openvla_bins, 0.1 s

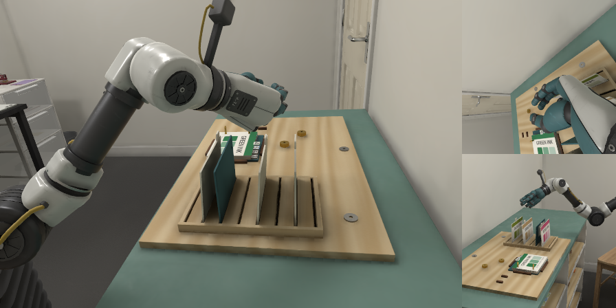R 61 -117 584, 24 -34 91, 85 53 -3, 13, tips 15 33 125, 24 60 125, 6 60 125, -10 40 66, -22 39 59. Base. Camera 404, -9 -90 -43

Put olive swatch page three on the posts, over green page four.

131 135 117 128 132 114 33 128 128 128 128 128 128 128 128 128 128 128 128 128 128 128 128 128 128
